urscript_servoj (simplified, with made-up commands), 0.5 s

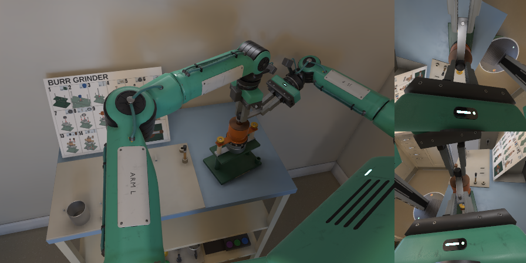R joints 87 39 -85 67 -32 84 -85, 672 -160 243, -30 83 -48, 94 35 1, 17. L joints 106 2 -98 67 107 -90 166, 643 -79 254, 1 0 -100, -98 -21 -1, 24. Torso joints 588. Base. Camera 26 197 841, 69 -15 -71, -18 -98 3
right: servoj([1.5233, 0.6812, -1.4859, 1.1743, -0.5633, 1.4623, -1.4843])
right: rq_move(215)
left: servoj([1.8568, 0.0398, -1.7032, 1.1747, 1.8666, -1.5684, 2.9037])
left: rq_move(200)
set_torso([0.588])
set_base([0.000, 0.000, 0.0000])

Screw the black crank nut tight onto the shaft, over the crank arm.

right: servoj([1.5228, 0.6808, -1.4852, 1.1731, -0.5616, 1.4638, -1.4852])
right: rq_move(255)
left: servoj([1.8266, 0.0434, -1.6547, 1.1726, 1.8270, -1.6000, 2.2478])
left: rq_move(255)
